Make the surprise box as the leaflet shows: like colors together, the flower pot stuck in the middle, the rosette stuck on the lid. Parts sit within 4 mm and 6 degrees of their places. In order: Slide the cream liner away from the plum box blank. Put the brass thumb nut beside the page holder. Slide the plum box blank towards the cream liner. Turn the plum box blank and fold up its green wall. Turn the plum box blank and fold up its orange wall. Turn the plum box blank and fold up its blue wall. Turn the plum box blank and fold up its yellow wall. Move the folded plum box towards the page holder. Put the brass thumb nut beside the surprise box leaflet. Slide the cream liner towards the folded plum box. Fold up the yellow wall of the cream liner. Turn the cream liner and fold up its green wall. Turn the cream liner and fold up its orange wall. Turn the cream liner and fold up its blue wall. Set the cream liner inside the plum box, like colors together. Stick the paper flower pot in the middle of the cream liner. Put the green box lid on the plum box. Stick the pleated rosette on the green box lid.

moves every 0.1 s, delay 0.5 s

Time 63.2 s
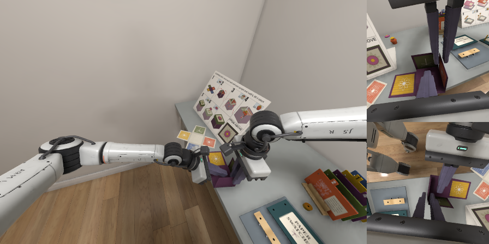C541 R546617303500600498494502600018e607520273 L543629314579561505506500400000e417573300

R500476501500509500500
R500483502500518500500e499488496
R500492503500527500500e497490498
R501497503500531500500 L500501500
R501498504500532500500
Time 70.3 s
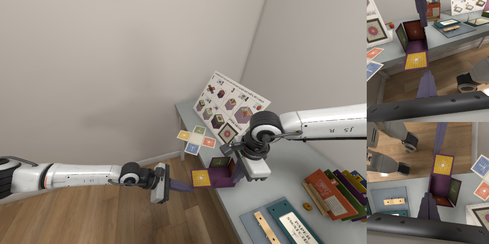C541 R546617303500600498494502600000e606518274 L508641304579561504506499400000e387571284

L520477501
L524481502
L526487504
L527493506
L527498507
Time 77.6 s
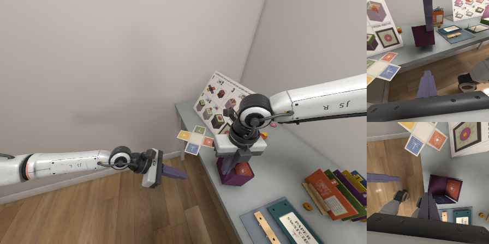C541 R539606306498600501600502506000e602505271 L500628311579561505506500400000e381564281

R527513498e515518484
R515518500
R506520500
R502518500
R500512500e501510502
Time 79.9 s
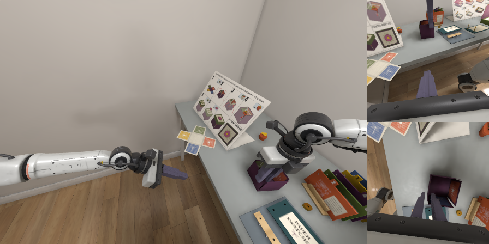C541 R572617304499600500600501505020e624525254 L500629312579561505506500400000e381564281

hold
hold
hold
R500500500
R501500499500499500528
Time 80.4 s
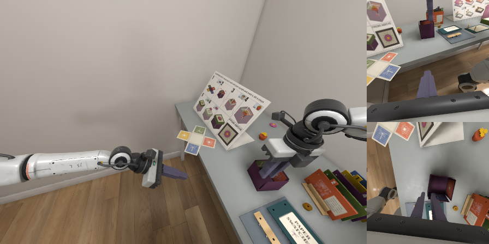C541 R572606304498600501600502505020e625522251 L500629312579561505506500400000e381564281

R505500497500496500500
R512501495500491499500
R522501491499482497500
R529501486499475496500
R534501484499471496500
R536501483498470496500
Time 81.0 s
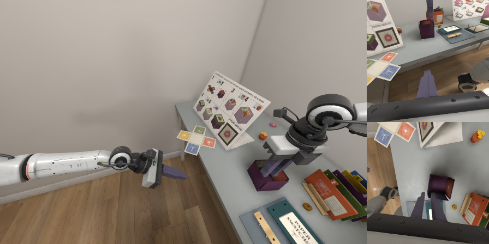C541 R572606303498600500600502507020e625522250 L500629312579561505506499400000e381564281

R536502483497469496500e508508473
R535504484496469495500
R533510485496469495500
R531517486496469496500
R527524488495469496500
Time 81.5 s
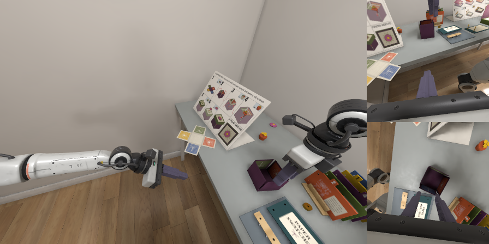C541 R587606297504600500588496547048e631527237 L500629312579561505506500400000e381564281

R522528490495471496500
R516530493496478497500e502511495
R511529495497486498500e501509499
R506523497499493499500e500506501
R501514499
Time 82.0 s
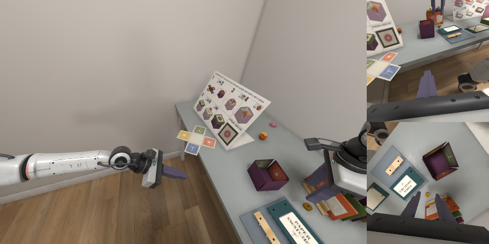C541 R605612288512599498547496588048e633533225 L500629312579561505506499400000e381564281

R500507500500500500500
hold
hold
hold
R500503500
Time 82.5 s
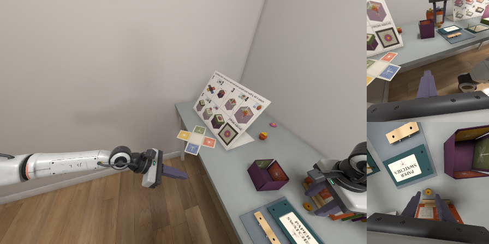C541 R611626285517598497519500598048e634537224 L500628312579561505506499400000e381564281

R499506500
R499510500
R500512500
R500510500
R500506500
R500503500
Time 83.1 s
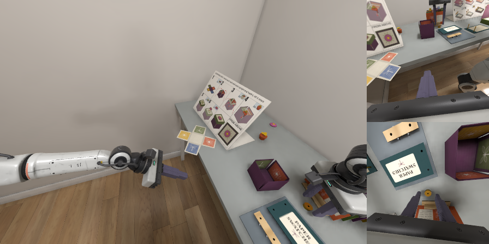C541 R611628285517598497519500598048e634537225 L500628312579561505506500400000e381564281

hold
hold
R500499500500500500472
hold
hold
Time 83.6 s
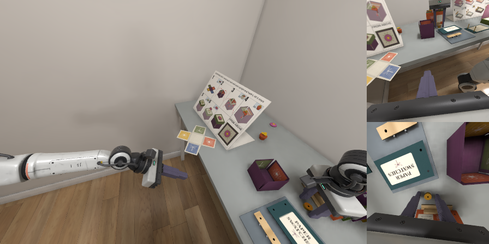C541 R611633285517598497519500598048e633537227 L500628312579561505506500400000e381564281

hold
hold
hold
hold
hold
hold
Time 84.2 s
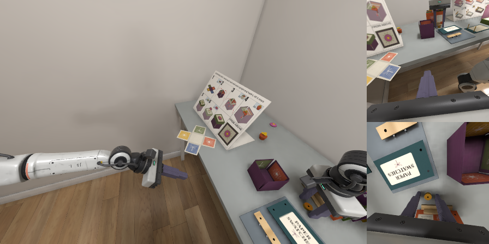C541 R611632285517598497519500598030e633537227 L500628312579561505506500400000e381564281

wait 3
R500495500
R500488500
R499480500
R499473500500500500500
R500469501
R499468503
R497468512
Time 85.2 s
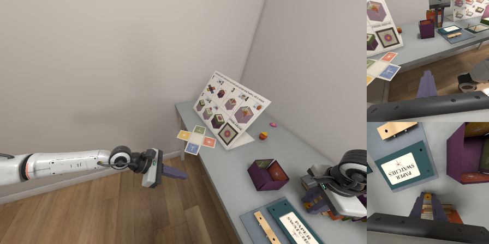C541 R611630285517598497519500598024e634537226 L500628312579561505506500400000e381564281

R495470522
R492477533
R489486541
R487494546
R487498549
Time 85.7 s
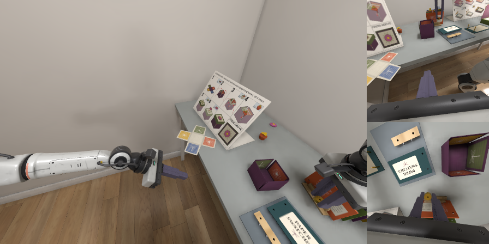C541 R610613288517599497519500598024e634535224 L500628312579561505506500400000e381564281

R487500550
R487501550
R487504548
R488509545
R491518538
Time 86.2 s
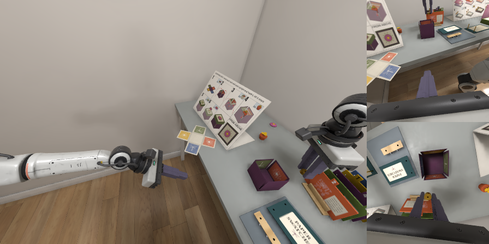C541 R605606310517598496519501598024e628529247 L500628312579561505506500400000e381564281

R493526529
R496529517
R499529508
R501529503
R501528500
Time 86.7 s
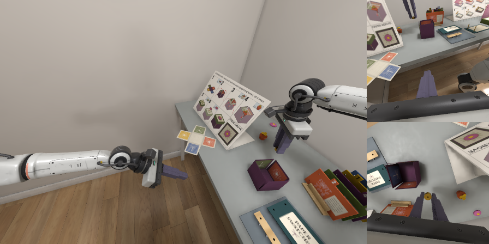C541 R598611335517598496519501598024e614530269 L500628312579561505506500400000e381564281

R501524499
R501519500
R500513500
R500507499
R500502500
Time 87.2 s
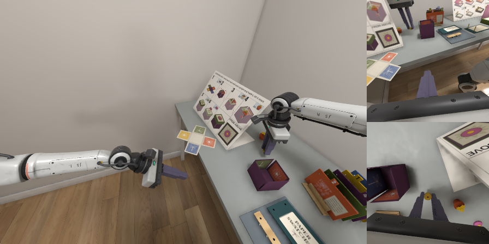C541 R597626340517598497519500598024e609538274 L500628312579561505506500400000e381564281

hold
hold
R500501500500500500518
hold
hold
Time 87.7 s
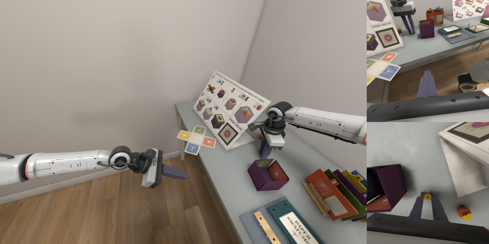C541 R597632340517598497519500598024e609541275 L500628312579561505506500400000e381564281

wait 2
R500499500
R500492500
R500481500
R500475500e503485497
R500476500
R500483500
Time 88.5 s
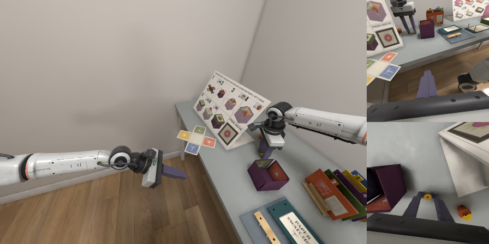C541 R597633340517598497519500598042e609541275 L500628312579561505506499400000e381564281

hold
R500498501
hold
R500500500
R497498499 L500503501
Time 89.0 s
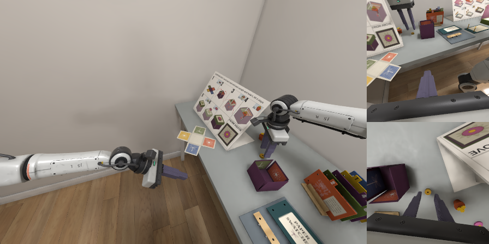C541 R597624340517598497519500598042e610537274 L500629312579561505506500400000e381565281

R492493498 L500509502
R482486496500500501500 L501516503500501500500
R471479492 L501522504
R462476491501500503500 L501522505501501501500
R455478490501500505500 L500518504
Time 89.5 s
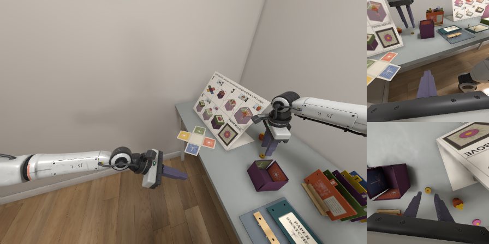C541 R597622340517598497519500598042e610536274 L500629312579561505506500400000e381565281

R449482492501500508500 L500512503
R444488495501500509500e490493507 L500505501500500500500
R443494501501501510500 L500501501
R443500508501503509500
R445506517502504509540
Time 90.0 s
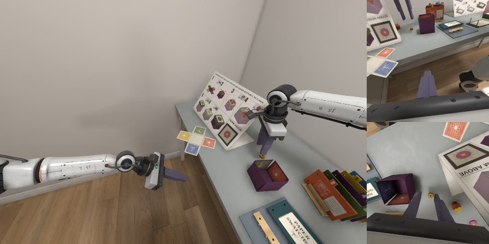C541 R582613336514599498519499598042e610531274 L501639314579562504505500400000e385570282

R447512524502505510540
R451514531503506511540
R455515537504506511540
R460516540504506510533
R466517541504507510500
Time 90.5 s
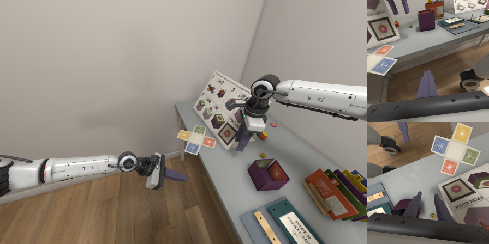C541 R551608337498600501521500598042e600530282 L501640314578562504504500400000e385570282

R474519538504505508500
R482519533503502504500
R490517525
R495513516
R499508509
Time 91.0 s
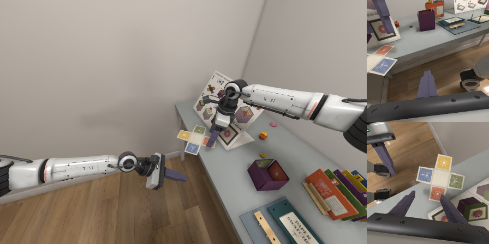C541 R526615356479598507532500595085e581541291 L501640314578562504504500400000e385570282

hold
R501501501
hold
hold
hold
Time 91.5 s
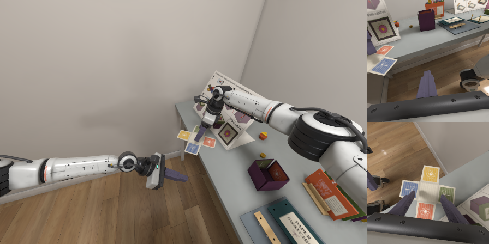C541 R519624369474596509535500594085e565548294 L501640314578562504504500400000e385570282

R501507501
R501514501
R500518500499501501500
R500517500
R499512500500500500500
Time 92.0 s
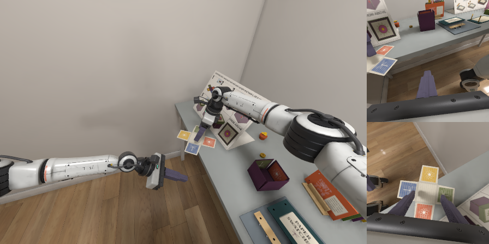C541 R519625369474596510535499594085e565548294 L501640314579562504504500400000e385570282

R500507501
hold
R500504500
hold
hold
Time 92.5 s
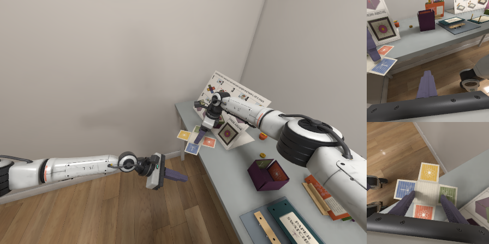C541 R519632370474596509536501593085e562552294 L501640314578562504504500400000e385570282

R501504497
R503504493500501500500
R506504486
R508504479499502499500
R510504474
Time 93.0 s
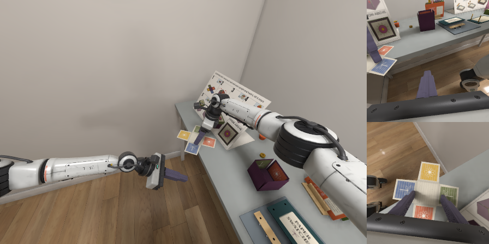C541 R519632370474596510536500593085e561553294 L501640314578562504504500400000e385570282

R511504470500501500500
R512504468500501500500e537492489
R513504467499501500500
R513504466
R514504465499498499500
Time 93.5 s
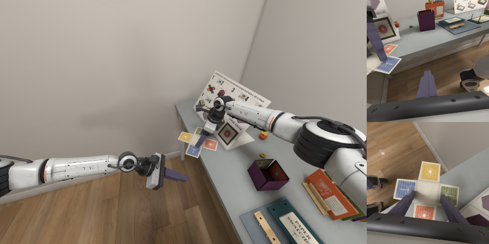C541 R522632362474596511538500592085e576551292 L501640314579562504504500400000e385570282

R515504465499493499500
R515504467499489499500
R514504469499487499500
R512504472499485499500
R511504475499483500500
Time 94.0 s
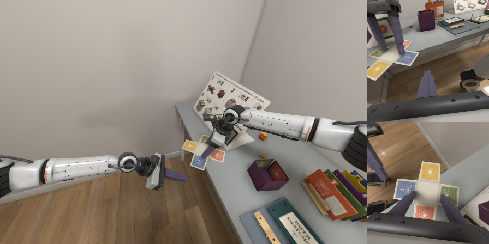C541 R528633345474596511539500592085e595547285 L501641314579562504504500400000e385570282

R511504477499482500500
R509504481499484499500
R507504485499488499500
R505504490499493500500
hold
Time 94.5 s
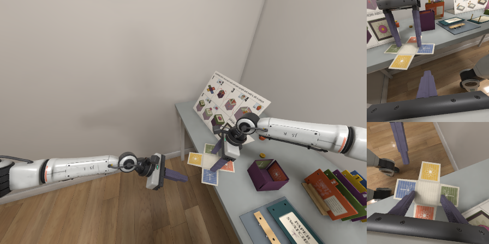C541 R534633330472596504515500599085e605546278 L501641314579562504504500400000e385570282

hold
hold
L508500508
L516499517
L520499520499501500500
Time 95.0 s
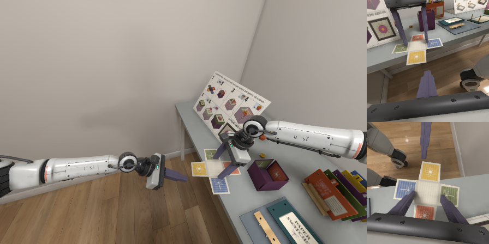C541 R537633324471596499497500600085e608547275 L501641314579562504504500400000e385570282

L518499518
L509494511
L501486504
L500481501e495487504
L504478500e497486506
L508478500e500489506
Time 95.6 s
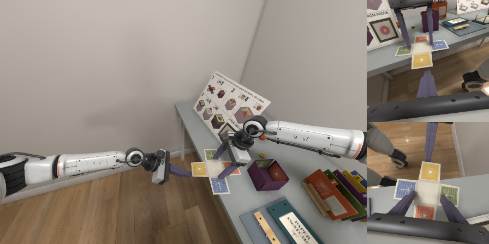C541 R537633324471596499497500600085e608547275 L508640321579562502503499400000e393573288

L511480500e503491507
L516483501e507493509
L519486501e512496511
L521490501e514498511
L522494501e517500511
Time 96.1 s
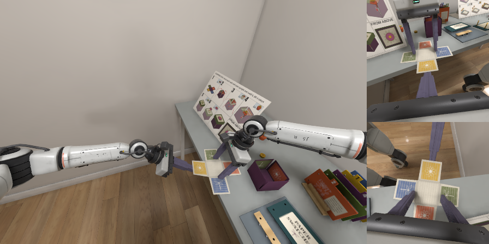C541 R537633324472596499497500600085e608546275 L510631323579562503504500400000e392567290

L522499501e516502509
L521503501e517503508
L520506501e517504507
L519507502e517505506
L516508501e514506504
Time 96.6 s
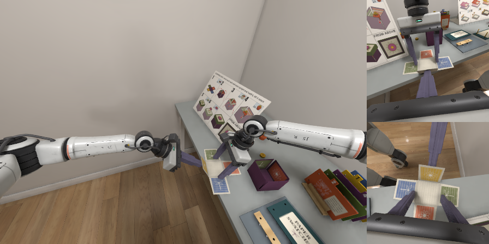C541 R537632324472596499497500600085e608546275 L519623323579562502504500400000e399565296

L513507501e511505503
L511507501e510504503
R502503498 L511507501
R503497498e501493500 L510506500
R505489498500500499500e503491498 L507506500
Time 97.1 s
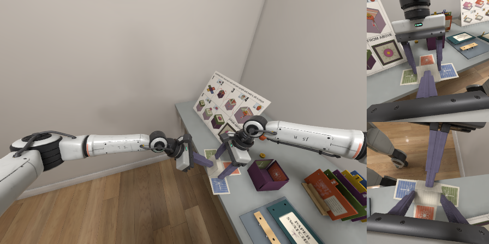C541 R537633324472596499497500600085e608547275 L531626323579562502503499400000e408568300

R507476500e506489495
R509470499499502500460e508484494
R507473499497511498460e504483497
R506479498494521496460e501487499
R503485498494526495500
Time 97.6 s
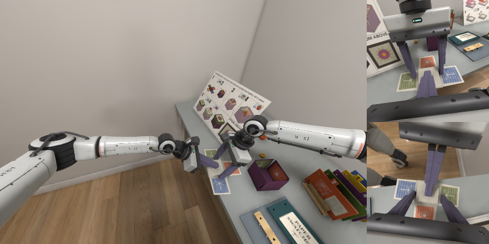C541 R538632324472596499497500600085e609544274 L536629323579562502503500400000e414570301

R502491497494527495500
R502492497494527495500
R502492498494528495500
R502492497495529495460
R501492497496528495475
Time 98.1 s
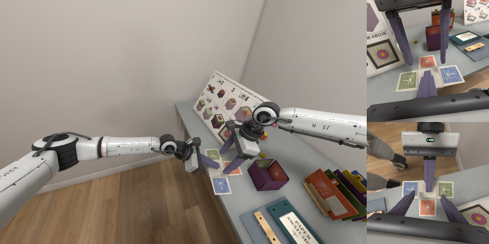C541 R542618323476597499519505598085e611537273 L537629324579562503504500400000e414570301

R501493497496528495500
R502493497496529495500e495488503
R502492497497529495500
R501491497498528495500
R502492497499527496500
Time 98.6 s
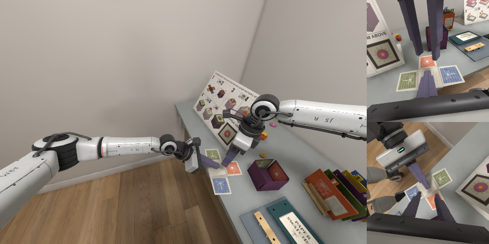C541 R543613321485599500567510574045e609532274 L537629324579562503504500400000e414570301

R502493498499525496500 L500500500
R501495498499518497500 L499494500
R500497499499511498500 L495487500
R500499499500506499500 L488485500
L481486499
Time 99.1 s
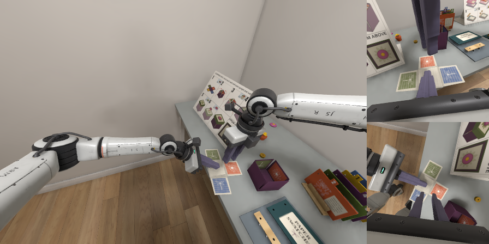C541 R543609320494600500596506528027e607526276 L537629324579562503504500400000e414570301

L473489499
R499500500 L469494499
R492501500 L469501498
R482503499 L470507498
R469506499 L465510498
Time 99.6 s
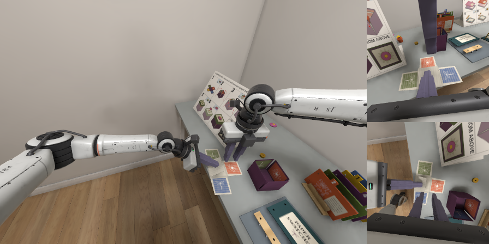C541 R544607319498600500600502503027e605525276 L533624324579562503504500400000e408567300

R461507499e472500519 L461511499
R466506499e474499516 L463514498
R477504499 L470515498
R489503499 L484510500
L495503500500500500500
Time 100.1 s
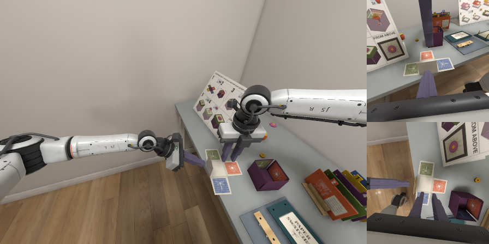C541 R538608319498600500600502503027e600525281 L516624323579562503504500400000e393565292

hold
R500500500 L500500500
L500501500
R501505499 L501505497
R503510499 L500510492
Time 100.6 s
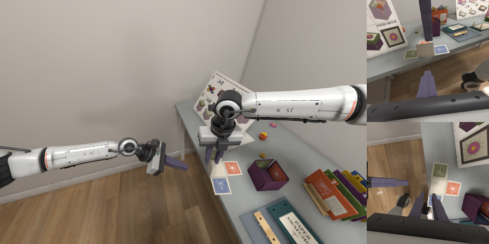C541 R525611318499600500600501503027e592525286 L501630322579562503504500400000e385566285

R504516499499499500500 L500517486
R504519499 L499522483
R502516499 L499520486500499500500
R501511500501500500474 L499514490
R500505500 L500506495
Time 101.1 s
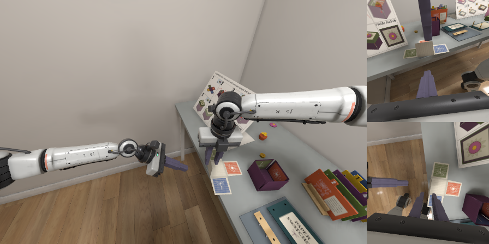C541 R526613318498600500600502504027e592526286 L501632320579562503504500400000e385567284

hold
hold
L500500500
R500500499500497500500
R501499498500492500500
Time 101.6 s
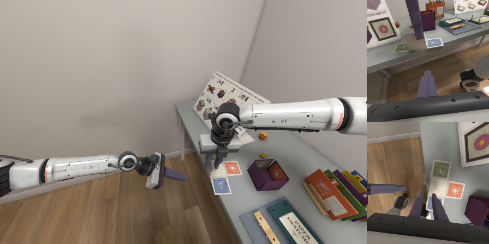C541 R527620318498600500600502504014e592530286 L501641314579562503504500400000e385570282

R503499495500485500500
R504499494500479500500
R506500493500475500500
R507500493499473500500
R508500493499473500500
